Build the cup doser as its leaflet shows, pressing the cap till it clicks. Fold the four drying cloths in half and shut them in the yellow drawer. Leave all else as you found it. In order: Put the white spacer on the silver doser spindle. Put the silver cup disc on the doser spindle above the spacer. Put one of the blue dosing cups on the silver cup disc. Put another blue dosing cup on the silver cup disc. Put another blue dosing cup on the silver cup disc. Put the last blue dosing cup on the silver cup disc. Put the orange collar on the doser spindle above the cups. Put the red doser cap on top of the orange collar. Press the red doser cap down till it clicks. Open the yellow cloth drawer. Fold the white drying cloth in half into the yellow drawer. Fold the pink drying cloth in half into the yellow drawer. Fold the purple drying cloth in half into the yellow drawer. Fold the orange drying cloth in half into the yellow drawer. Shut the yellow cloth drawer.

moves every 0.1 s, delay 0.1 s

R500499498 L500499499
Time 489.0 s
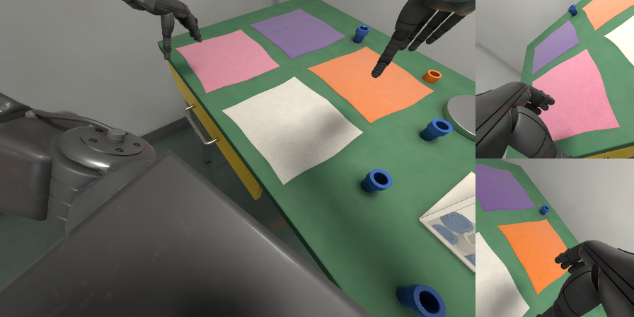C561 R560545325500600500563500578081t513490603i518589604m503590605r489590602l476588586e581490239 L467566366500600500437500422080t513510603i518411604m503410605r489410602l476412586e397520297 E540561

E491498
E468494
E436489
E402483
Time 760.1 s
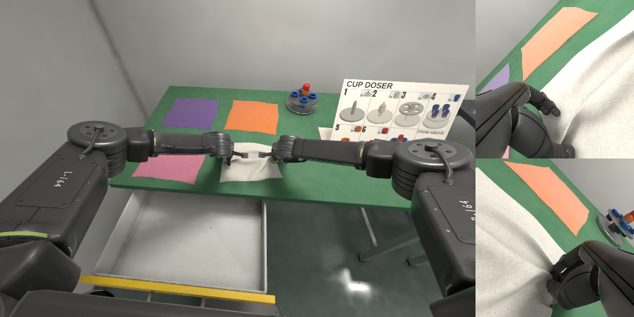C550 R537647373500600501507499600000t515542600i519552606m503548604r489543602l477545592e585569302 L492647374500600500493500400047t513486605i518434606m503420605r489444602l477442592e431570315 E505550

L499502499t501492498i500508499m501504500r500488500l500488500
Lt502477493i500518497m501510500r500488500
Lt504465484i499526493m500515499r500492500l500491500
Lt504468483i499526492m500516499r501500500l500500499
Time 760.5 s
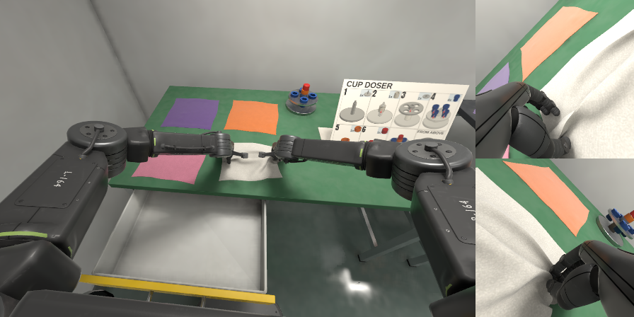C550 R537647373500600501507500600000t515542600i519552606m503548604r489543602l477545592e585569302 L491647374500600500492500400032t513474603i518436605m503421605r489436602l477434592e431570315 E505550

L500502497t503481489i500516495m500516499r500504500l500505500
Lt503483490i500517494m500513498r500506500l500506500
L500502498t503484491i499520493m500510499r500507500l500507500
L499502498t503483490i499522492m500508499r500506500l500506500
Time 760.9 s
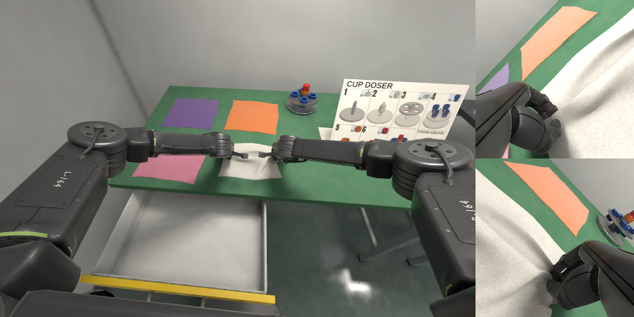C550 R537647373500600501507499600000t515542600i519552606m503548604r489543602l477545592e586569302 L492647374500600500492500400001t514455596i518447604m503436604r489438602l477437592e431570315 E505550

Lt505482489i501523491m500505499r500505500l500505500
L498503499t507481488i504524490m500504499r500504500l500504500
Lt506482489i504524490r500503500
Lt505485492i503522492m500502500r500502500l500502500
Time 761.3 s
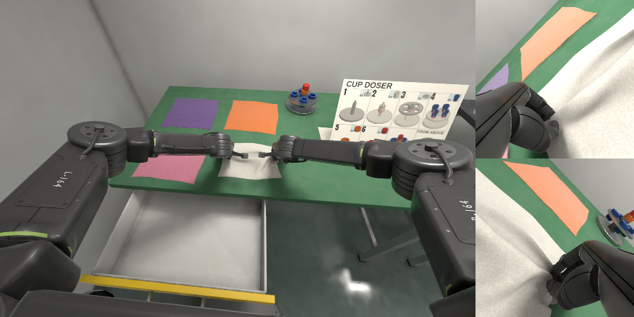C550 R537647373500600501507499600000t515542600i519552606m503548604r489543602l477545592e585569303 L492647374501600500492500400000t511455597i513447605m503443603r489445602l477443592e430570315 E505550

Lt504490495i501520493m500500501r500502500l500502500
Lt503493498i502518495m500499501
Lt503498500i504514496m500498500r500502500
Lt502502502i503512497m500497501l500501500
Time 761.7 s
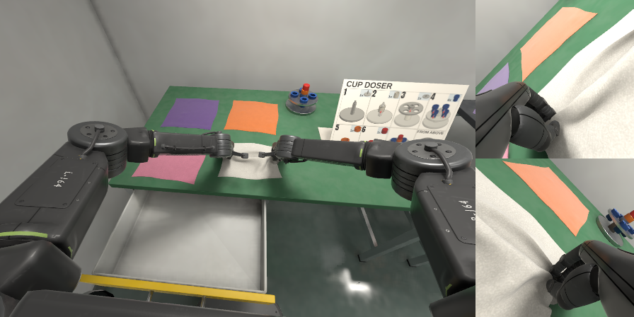C550 R537647373500600501507499600000t515542600i519552606m503548604r489543602l477545592e585569303 L491647374500600500492500400000t511455598i514447606m503443604r489448603l477446592e430570315 E505550

Lt501504503i501510498m500497501l500502500
Lt500506503i500508498
Lt501506502i500506498m500498500r500501500
hold
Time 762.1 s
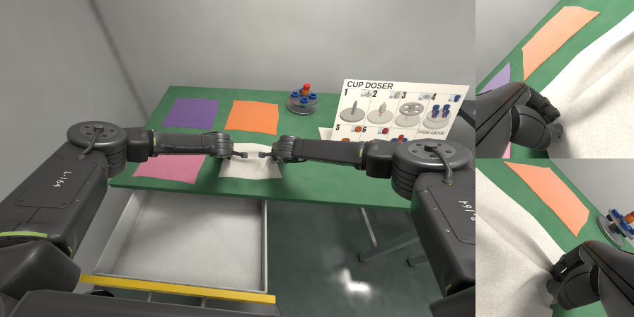C550 R537647373500600501507499600000t515542600i519552606m503548604r489543602l477545592e586569303 L491647375500600501493501400003t512460602i517449606m503440605r489449602l477448592e431570315 E505550

Lt501503501i500504499
Lt500503502
Lt500503502
L500499499500500500500
L501500498t501497499i500507498m500501500
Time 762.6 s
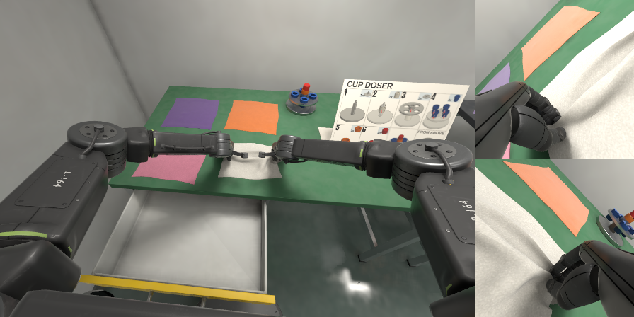C550 R537647373500600501507499600000t515542600i519552606m503548604r489543602l477545592e586569302 L491647375500600501493501400008t513465604i517450606m503438605r489450602l477449592e431570315 E505550

L501502497t502489496i500510497m500503500
Lt503482491i499513495m500505499
Lt503482491r500501500
R500500499 Lt503483492i499514495m500503499l500501500
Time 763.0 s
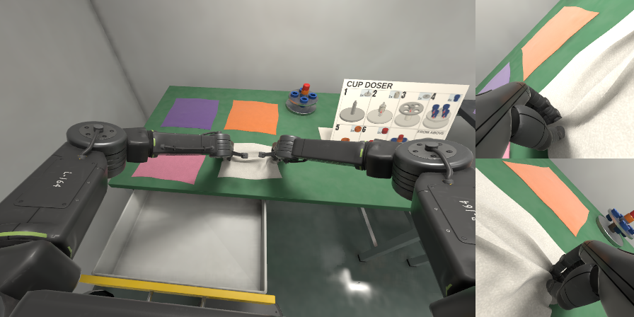C550 R537646373500600501507499600000t515542600i519552606m503548604r489543602l477545592e586569302 L491647374500600501493501400002t512462603i517451606m503442604r489450603l477449592e430570315 E505550

hold
hold
Li500515494m500501500r500501500l500501500
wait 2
Lt503484492
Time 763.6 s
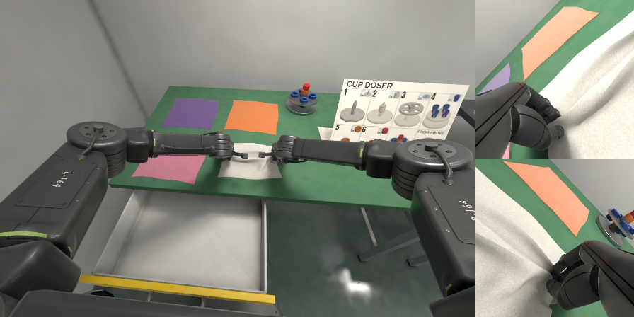C550 R537647373500600501507499600000t515542600i519552606m503548604r489543602l477545592e586569302 L491647374500600501493501400001t512461602i518451606m503445603r489451603l477450592e430570315 E505550

hold
hold
L501503498499501500500
R500499499 L501502498
R500496499 L501499498
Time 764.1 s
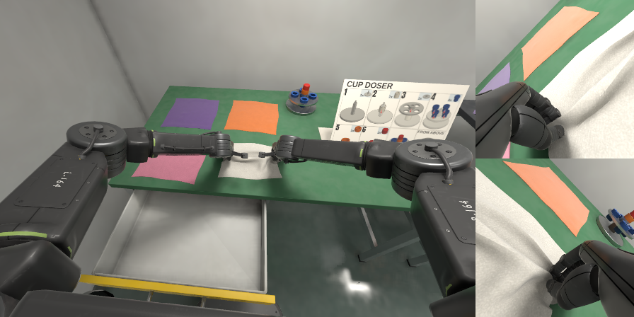C550 R537647373500600501507499600000t515542600i519552606m503548604r489543602l477545592e586569302 L491647374500600500493501400001t512461602i518451606m503445604r489451603l477450592e430570315 E505550

R500493499 L501496498
R500488498 L500490498
R500484498 L500484498
R500480498 L500480499
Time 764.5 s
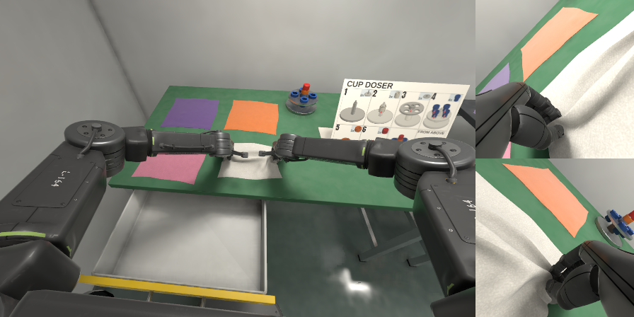C550 R537644372500600501507499600000t515542600i519552606m503548604r489543602l477545592e586568302 L491645374500600500492500400000t512461602i519451606m503445604r489452603l477450592e430570314 E505550

R500478497 L500478499r500501500
R500477497 L499477500
R500476498 L500476499
R500477498 L500476499500500501500e497485501
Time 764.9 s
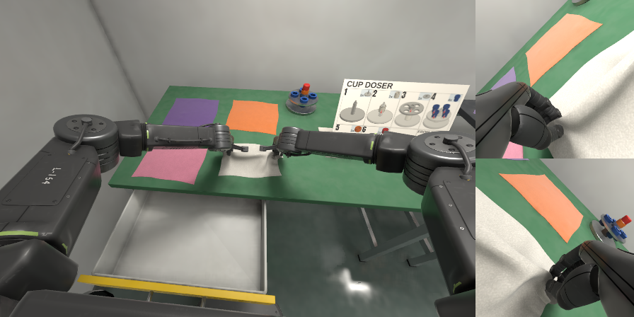C550 R537637372500600501507499600000t515542600i519552606m503548604r489543602l477545592e588564302 L491638374501600500492500400000t512460602i519451606m503445604r489452603l477450592e428566315 E505550

R500476498 L500476499e499485502
R500477497 L499476499e499485502
R500476497 L499476499
R500476497 L500476499499500500500
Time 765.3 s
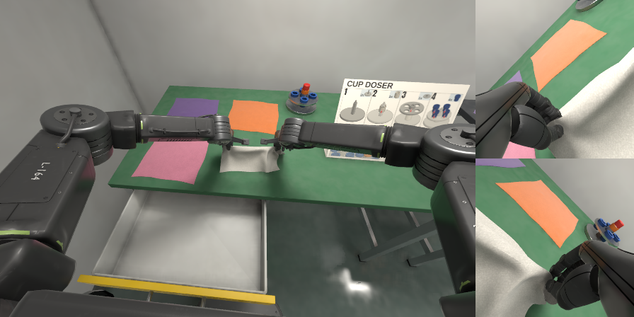C550 R537629372500600501507499600000t515542600i519552606m503548604r489543602l477545592e590560301 L491630374500600500492500400000t512460602i519451606m503445604r489452603l477450592e427561315 E505550

R500476497 L500476499
R500477498 L500476499
R500477498 L500476499
R499478497 L500478499
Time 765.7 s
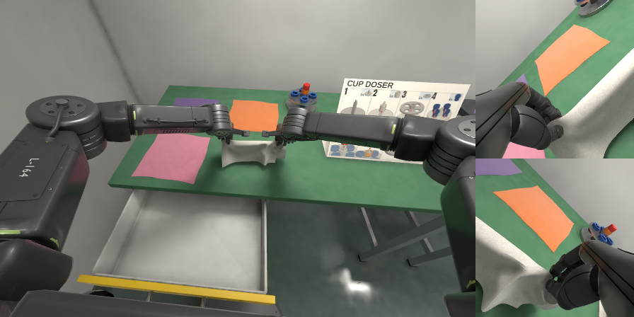C550 R537622371500600501507499600000t515542600i519552606m503548604r489543602l477545592e592555301 L491622374500600499492499400000t512460602i519451606m503445604r489452603l477450592e426557315 E505550

R499480497499500500500 L499480499
R499483498 L500483499
R500488498 L500487499
R500492499
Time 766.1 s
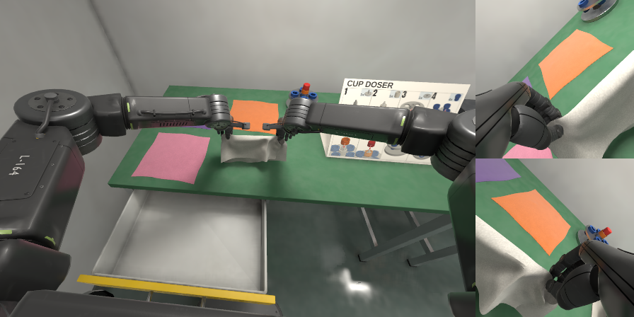C550 R537615371500600500507500600000t515542600i519552606m503548604r489543602l477545592e593552300 L491616374500600499492499400000t512460602i519451606m503445604r489452603l477450592e425554315 E505550

hold
hold
hold
hold
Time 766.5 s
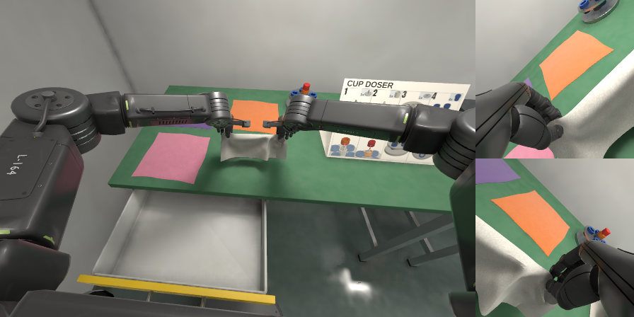C550 R537614371500600500507500600000t515542600i519552606m503548604r489543602l477545592e593551300 L491615374500600499492499400000t511460602i519451606m503445604r489452603l477450592e424553315 E505550

hold
hold
hold
hold
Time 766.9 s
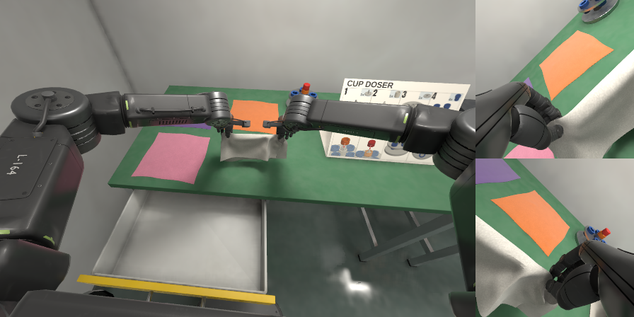C550 R537614371500600500507500600000t515542600i519552606m503548604r489543602l477545592e593551300 L491615374500600499492499400000t511460602i519451606m503445604r489452603l477450592e424553315 E505550

hold
hold
hold
hold
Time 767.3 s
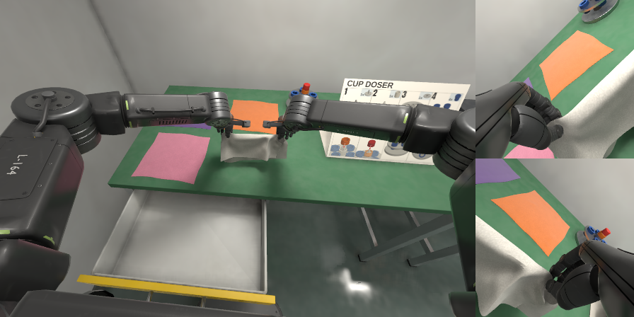C550 R537614371500600500507500600000t515542600i519552606m503548604r489543602l477545592e593551300 L491615374500600499492499400000t511460602i519451606m503445604r489452603l477450592e424553315 E505550

hold
hold
hold
hold
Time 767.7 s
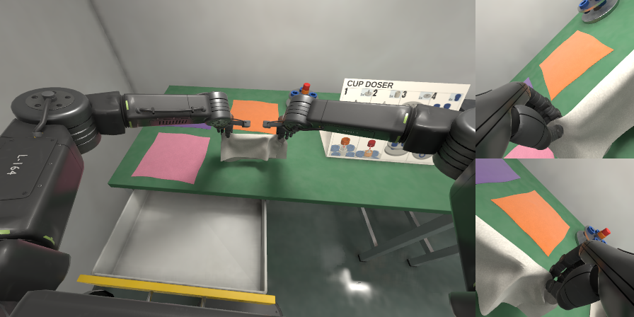C550 R537614371500600500507500600000t515542600i519552606m503548604r489543602l477545592e593551300 L491615374500600499492499400000t511460602i519451606m503445604r489452603l477450592e424553315 E505550

hold
hold
hold
hold
hold
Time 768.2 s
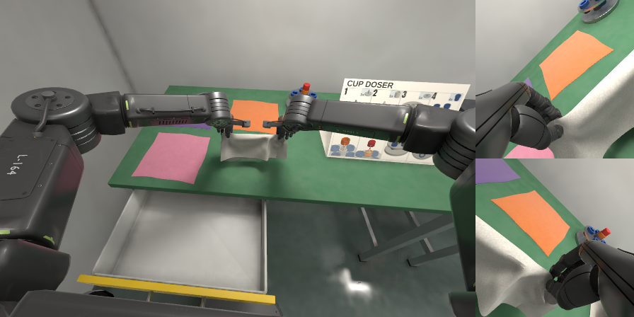C550 R537614371500600500507500600000t515542600i519552606m503548604r489543602l477545592e593551300 L491615374500600499492499400000t511460602i519451606m503445604r489452603l477450592e424553315 E505550

hold
hold
B499501500
B494505500
B487513500
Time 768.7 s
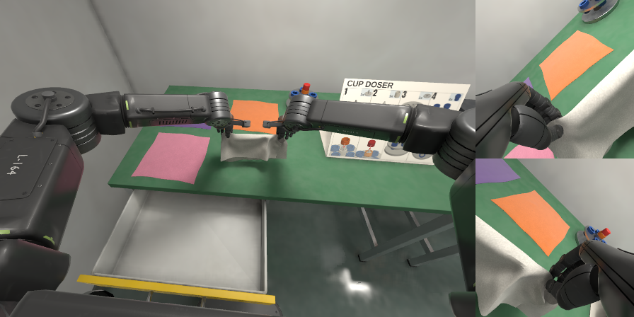C550 R537614371500600500507500600000t515542600i519552606m503548604r489543602l477545592e593551300 L491615374500600499492499400000t511460602i519451606m503445604r489452603l477450592e424553315 E505550

B478521500
B470529500
B463535501
B458540501
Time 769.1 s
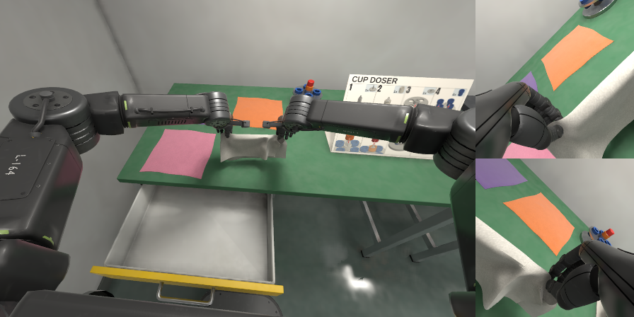C550 R536614370500600500507500600000t515542600i519552606m503548604r489543602l477545592e592551299 L491615373499600499492499400000t511460602i519451606m503445604r489452603l477450592e423553313 E505550

B454543500
B453545500
B453545500
B454543500
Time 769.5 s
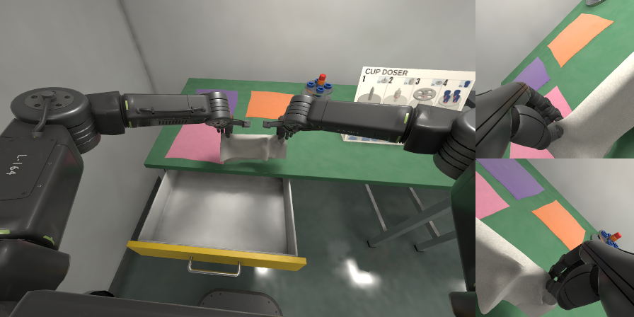C550 R537614371500600500507500600000t515542600i519552606m503548604r489543602l477545592e593551300 L491615374500600499492499400000t511460602i519451606m503445604r489452603l477450592e424553315 E505550

B457540500
B462536501
B469530501
B476523500
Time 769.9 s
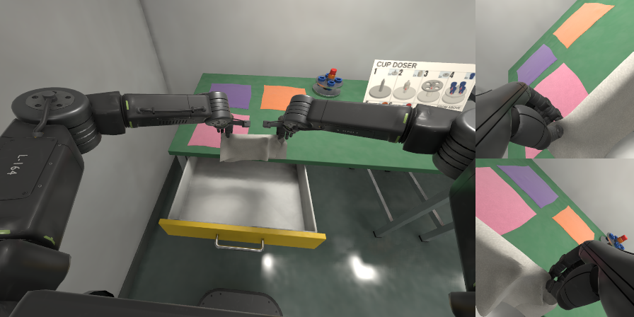C550 R537614371500600500507500600000t515542600i519552606m503548604r489543602l477545592e593551301 L492615374500600499492499400000t511460602i519451606m503445604r489452603l477450592e425553316 E505550

B484515500
B492507500
hold
hold
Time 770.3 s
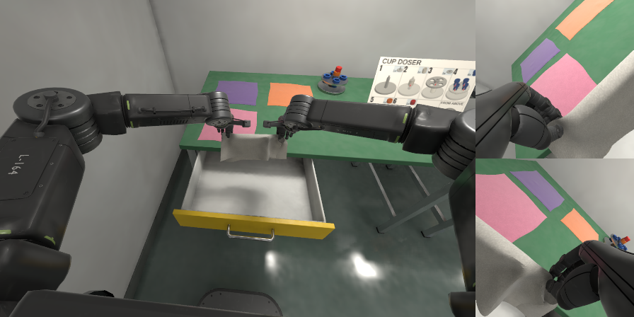C550 R538614371500600500507500600000t515542600i519552606m503548604r489543602l477545592e594551301 L492615375500600499492499400000t511460602i519451606m503445604r489452603l477450592e426553316 E505550

hold
hold
hold
hold
